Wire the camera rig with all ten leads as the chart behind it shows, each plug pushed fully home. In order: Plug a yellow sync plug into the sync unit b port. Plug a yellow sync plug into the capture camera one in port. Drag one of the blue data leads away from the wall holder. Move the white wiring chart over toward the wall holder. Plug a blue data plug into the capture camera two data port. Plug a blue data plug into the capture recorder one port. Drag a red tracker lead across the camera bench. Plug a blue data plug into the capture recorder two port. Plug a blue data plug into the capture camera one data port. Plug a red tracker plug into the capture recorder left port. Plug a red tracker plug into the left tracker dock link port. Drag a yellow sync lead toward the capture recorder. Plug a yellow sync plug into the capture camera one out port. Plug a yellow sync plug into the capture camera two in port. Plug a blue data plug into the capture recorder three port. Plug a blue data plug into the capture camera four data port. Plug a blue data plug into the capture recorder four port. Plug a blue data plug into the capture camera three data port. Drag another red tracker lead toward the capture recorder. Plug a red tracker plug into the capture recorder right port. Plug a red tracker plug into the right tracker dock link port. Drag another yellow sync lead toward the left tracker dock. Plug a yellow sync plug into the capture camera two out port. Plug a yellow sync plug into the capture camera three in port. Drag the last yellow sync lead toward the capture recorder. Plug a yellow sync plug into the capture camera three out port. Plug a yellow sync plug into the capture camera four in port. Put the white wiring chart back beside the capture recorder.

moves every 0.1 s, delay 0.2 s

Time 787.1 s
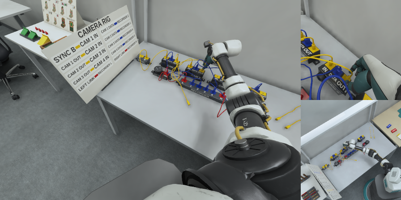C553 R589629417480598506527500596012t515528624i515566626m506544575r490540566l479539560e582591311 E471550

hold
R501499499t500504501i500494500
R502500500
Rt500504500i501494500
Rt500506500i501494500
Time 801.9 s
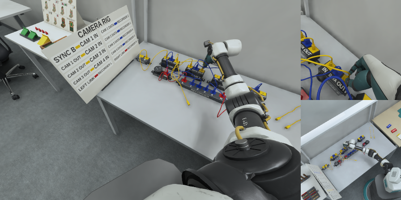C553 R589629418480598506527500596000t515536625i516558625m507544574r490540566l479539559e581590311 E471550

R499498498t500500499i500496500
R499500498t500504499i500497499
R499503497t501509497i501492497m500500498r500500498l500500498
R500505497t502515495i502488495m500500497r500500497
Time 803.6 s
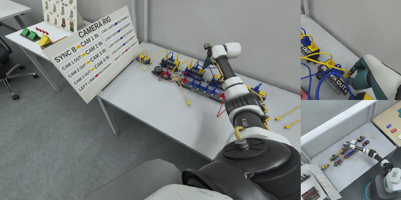C553 R590631418480598508527498596000t515540624i516556625m507545563r490541557l478541551e582591311 E471550

hold
Ri501493498m500500503r500499503l501499502
R498511497l501500501
R498504498t500502499i501497499m499500502r500500502l501499502
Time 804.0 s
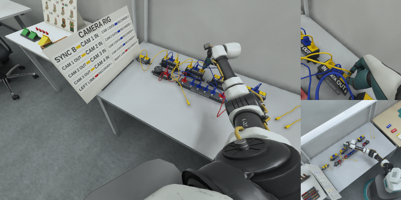C553 R590631418480598508527498596000t516540624i516556625m507544566r490542559l478541553e582591311 E471550

R499497498t500494500i500504500m499501503r500500503l501499504
R499496498t500489500i499509500m500499506r500501504l500499504
R499496498t499489500i498509500m500498505r500500502l500499504
Ri499506500m500499504r500500502l500500502
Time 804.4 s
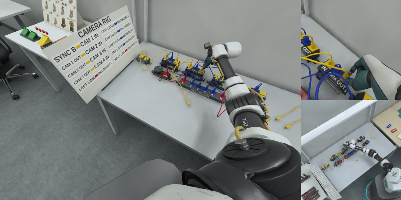C553 R590631417480598506527500596003t516534624i516560625m506544571r490542563l479539557e582591310 E471550

hold
Rr500499501
R502493498r500499501
R506484497
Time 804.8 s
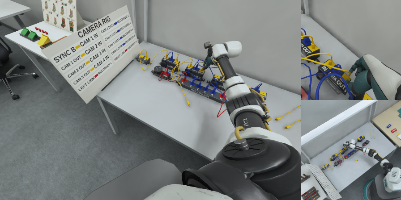C553 R590630417480598506527500596013t515527624i515566625m506543575r490541565l479539559e582591310 E471550

R512470496
R516458496
R515446496
R509440496499501499500
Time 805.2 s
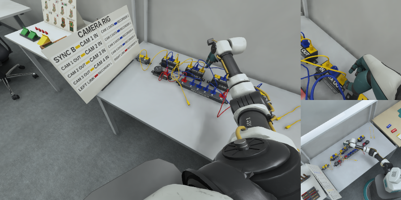C553 R593624417480598506527500596013t515527624i515566625m506544575r490541566l479539559e584588310 E471550

R501442490496502495500
R494453480490504490500
R490468474488505487500
R491480475489505489500
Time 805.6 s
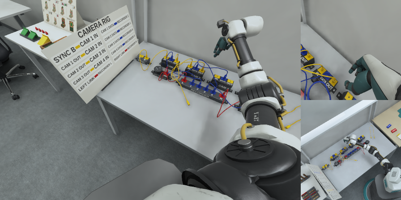C553 R596601413486599501530503595013t515527624i515566625m506544575r490541566l479539559e587579313 E471550

R494489482492504492500
hold
hold
hold
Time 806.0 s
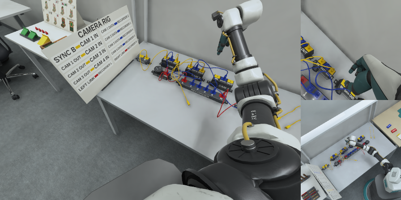C553 R594596406497599490536510593013t515527624i515566625m506544575r490541566l479539559e584580315 E471550

hold
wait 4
R499499499
hold
hold
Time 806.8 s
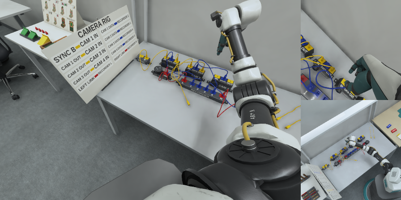C553 R594596406497599490536510593013t515527624i515566625m506544575r490541566l479539559e584580315 E471550

R500498498
hold
B503503498
B508508493
B515515487
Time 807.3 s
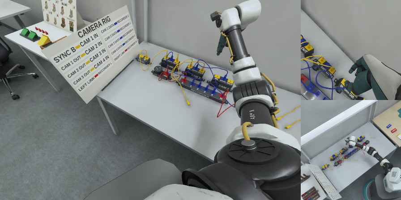C553 R594597406497599490536510593013t515527624i515566625m506544575r490541566l479539559e584580315 E471550

B521521482
B527527478
B532532474
B538537469
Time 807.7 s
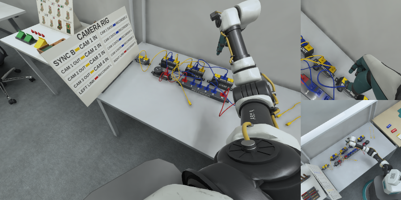C553 R593596406497599490536510593013t515527624i515566625m506544575r490541566l479539559e583581315 E471550

B542541466
B546545462
B549547460
B551549458
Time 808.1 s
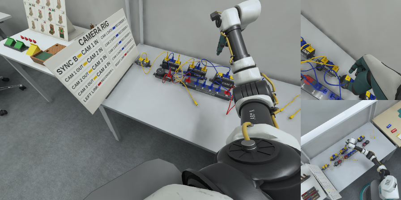C553 R593596406497599490536510593013t515527624i515566625m506544575r490541566l479539559e583581315 E471550

B553550457
B554551456
B554551456
B553551457
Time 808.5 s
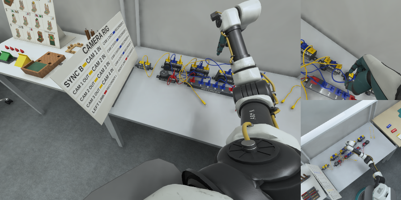C553 R594596406497599490536510593013t515527624i515566625m506544575r490541566l479539559e584580316 E471550

B551549459
B549547460
B546544462
B542540466
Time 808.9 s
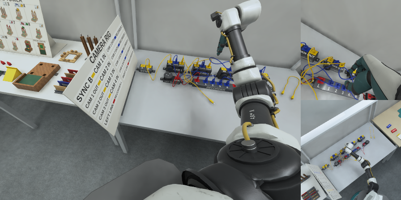C553 R594597406497599490536510593013t515527624i515566625m506544575r490541566l479539559e586580316 E471550

B537536470
B532531474
B526526478
B520520482
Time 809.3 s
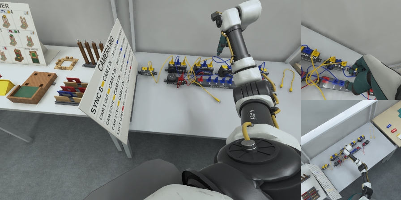C553 R594597406497599490536510593013t515527624i515566625m506544575r490541566l479539559e585580315 E471550

B514515488
B508508493
hold
hold
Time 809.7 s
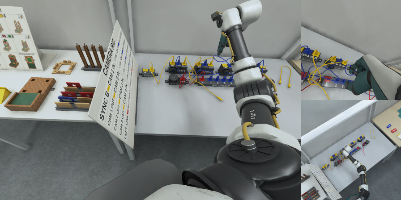C553 R594596406497599490536510593013t515527624i515566625m506544575r490541566l479539559e585580315 E471550

hold
hold
hold
hold
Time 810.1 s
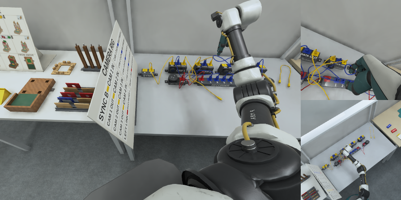C553 R594597406497599490536510593013t515527624i515566625m506544575r490541566l479539559e583580315 E471550

hold
hold
R500498498
hold
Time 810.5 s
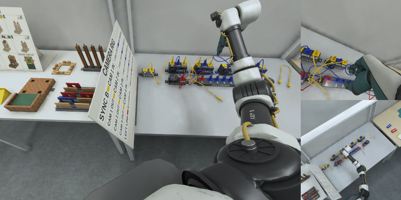C553 R594597406497599490536510593013t515527624i515566625m506544575r490541566l479539559e584580315 E471550

hold
R501506492499502497500
R504515485497505493500
R508528476495509489500
R510535471493511486500
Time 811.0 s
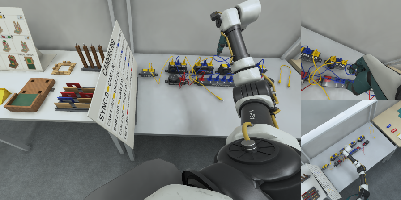C553 R594598405499599489537510592013t515527624i515566625m506544575r490541566l479539559e586582313 E471550

R511542466492512483500
R511545464492513482500
R512548463491514481500
R513548463491514481500
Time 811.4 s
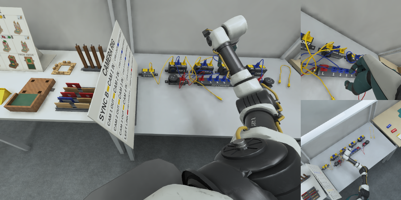C553 R598613394516596479552510585013t515527624i515566625m506544575r490541566l479539559e589589305 E471550

R512545465492513482500
R511539469493512484500
R509531475494510487500
R506523481495507490500
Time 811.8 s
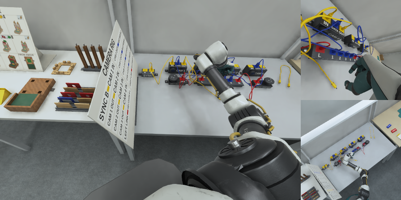C553 R604631380533587465568504573013t515527624i515566625m506544575r490541566l479539559e583602300 E471550

R503512489
R501503495499501498500
R500498499
hold
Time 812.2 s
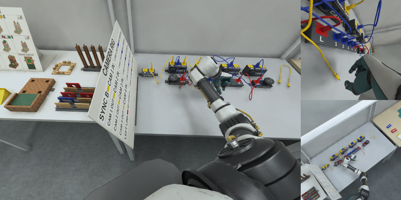C553 R606639374539581457574500567013t515527624i515566625m506544575r490541566l479539559e579606298 E471550

hold
hold
hold
R500498500
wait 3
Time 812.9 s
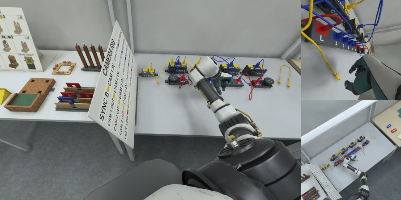C553 R607639374539581457574500567013t515527624i515566625m506544575r490541566l479539559e579606298 E471550

R500503498496500496500
R501509498491501492500
R500514498488501489500
R500514499488501489500
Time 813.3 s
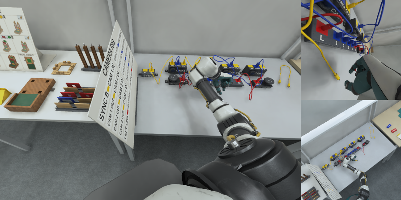C553 R607640374542577452574500567013t515527624i515566625m506544575r490541566l479539559e575608300 E471550

R500514498489500489500
R500514498490500490500
R500515498493500493500
R500515498
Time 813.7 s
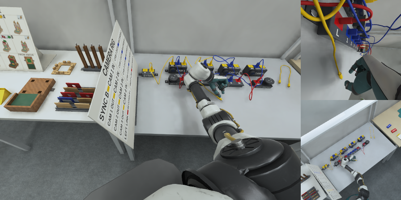C553 R608646373552562441575500566013t515527624i515566625m506544575r490541566l479539559e564610305 E471550

R500513498
R500509498
R499504499
hold
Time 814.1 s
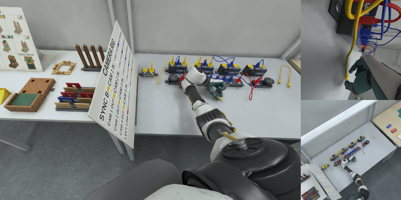C553 R608651373553559439575500566013t515527624i515566625m506544575r490541566l479539559e560610306 E471550

hold
hold
R500499498
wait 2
R500499499t500504500i500496500
hold
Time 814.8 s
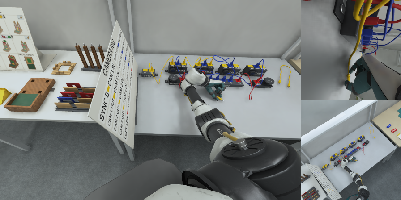C553 R608652373553559439575500566013t515527624i515566625m506544575r490541566l479539559e559610307 E471550

Ri500496500
Rt501503500i501495500
Ri501495500
Rt501503501i501494500
Ri501493500
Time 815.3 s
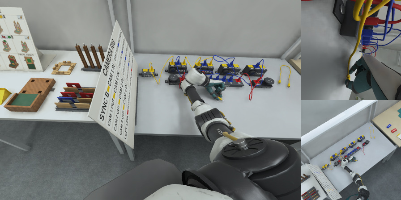C553 R608652373553559439575500566007t515532624i515563626m506543575r490541566l479539559e559610307 E471550

Rt500504500i501492499
Rt500506500i501491499
Rt500502499i501493499
Rt501508497i502489496m500500498r500500499l500500499
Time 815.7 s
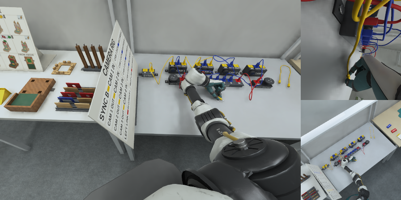C553 R608652373553559440575500566002t515534625i516559627m506543575r490541566l479539559e559610307 E471550

Rt502515494i503484493m500500497r500500497l500500497
Rt502519493i503481491m500500497l501500497
Rt502517494m500500497r500500497
Rm500500497r500500497l501501498
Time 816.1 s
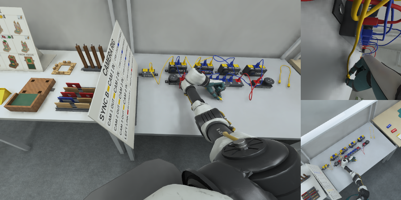C553 R608652373553559439575500566000t515536624i516557626m506544572r490541564l478539557e559610307 E471550

Ri504481493m500500497l501501498
Rm500500497r500500497l500500498
Rm500500497l500500498
Rt502517494m500500497r500501497l500500498
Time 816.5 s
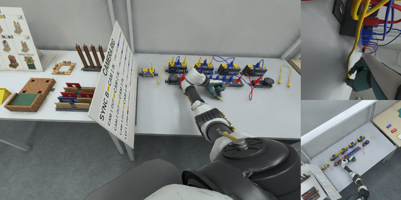C553 R608652373554559439575499566000t515536624i518556626m506544569r490541560l479540555e560610307 E471550

hold
R497504498t506516495i498481492m500500497r500501498l500501498
R497502498t508516495r500501499
R498496498
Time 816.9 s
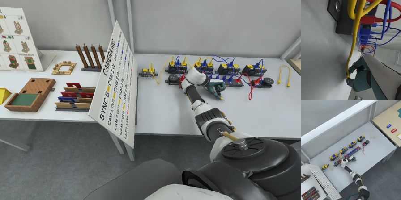C553 R609651374554559440575499566000t512537624i521555626m506544565r490541557l479540552e559610308 E471550

R499489499t506516495i503484494m500501499r499501499l500501499
R500485498t503515495i502487495r499501499
R500483498t500510497i501492497
R500485499t499509497i501493497
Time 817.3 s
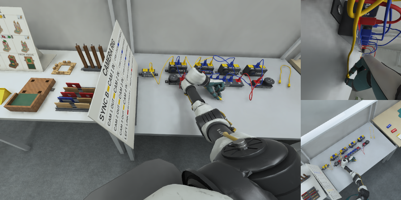C553 R608650373553559439575500566000t518535625i516556626m506544563r490542556l478542551e561610306 E471550

R500490499i501492497l500500501
Rr500500501
hold
hold
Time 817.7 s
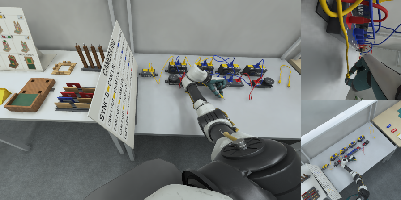C553 R608646373553559439575500566001t517535624i516557626m506545563r490543556l478542551e562610306 E471550

R497488501501498503500
R494476504502496507500
R490462509504493513500
R487456513506491519500
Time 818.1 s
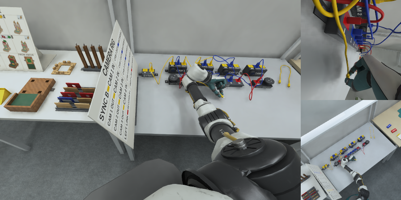C553 R607643374552562441574502568001t517535624i516557626m506545563r490543557l478542552e564609305 E471550

R484452517507488524500t499509497i501490497m500500501
R482451519508487526500t499511497i502488496r500500499
R481451520508487527500t499512496i502486495
R481451521508487528500t500514495i503484494m500500499l501500499
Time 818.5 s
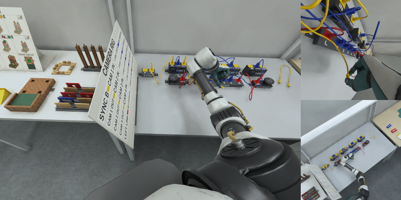C553 R601627381540579454560515578000t517535624i516557626m506545564r490543557l478542552e576602306 E471550

R481455522508486528500t501516495i503483494
R479457525508486528500t501517494i503481493r500501500
R477463529509486528500
R476468534509486529500
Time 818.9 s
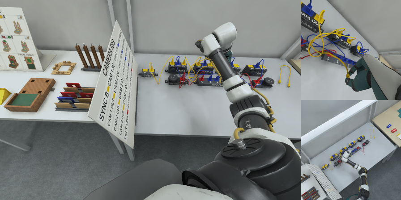C553 R593611390516594469538523589000t516536624i516556626m506545563r490543556l478542551e587588309 E471550

R476473537509486529500
R475476538508487528500
R477481535508488526500
R480489530507489523500
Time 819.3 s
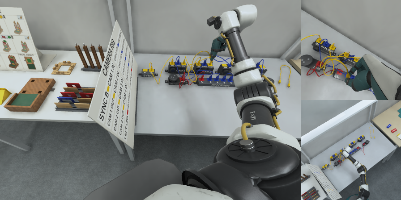C553 R583600405485597480512522597000t516536624i516556626m506545563r490543556l478542551e582580317 E471550

R485497521507491518500
R489502513505493513500
R494503505503497507500
Rt500512496i503487495
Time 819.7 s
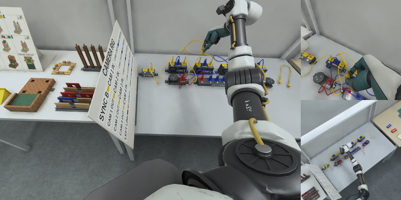C553 R576598414463591484494515599000t516536624i516556626m506545563r490543556l478542551e575573324 E471550

Rt499508498i501491497
hold
Ri501491497m500500501l500500501
Rt500509497
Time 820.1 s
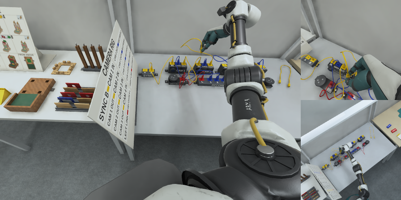C553 R575599415461591484493514599001t515535625i516556626m506545563r490543556l478542551e574573324 E471550

hold
R500498497
R500498496
hold
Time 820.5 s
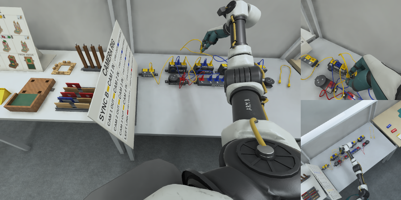C553 R575599415461591484493514599001t515535624i516557626m506545563r490543556l478542551e574573324 E471550

hold
hold
hold
hold
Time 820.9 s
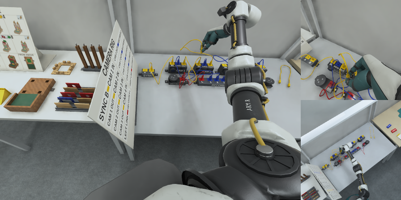C553 R576599415461591484493514599001t515535624i516557626m506545563r490543556l478542551e575573324 E471550

B500497500
B499491500
B498483500
B496476500
